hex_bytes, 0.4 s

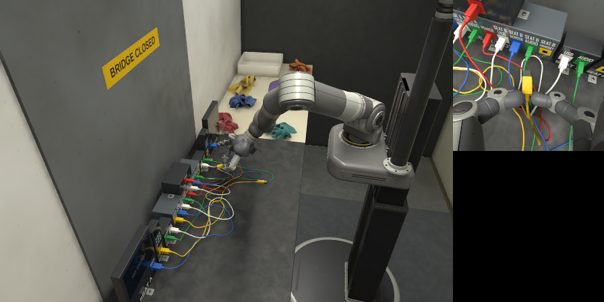R -44 938 1218, -63 78 -2, -4 -1 100, 8, tips 0 -18 159, 30 122 159, 0 13 160, -30 126 155. Camera 1047, -2 58 82, 100 3 0

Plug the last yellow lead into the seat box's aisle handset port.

8448BDAF2514957A26FFF800800800800800800800800800800800800
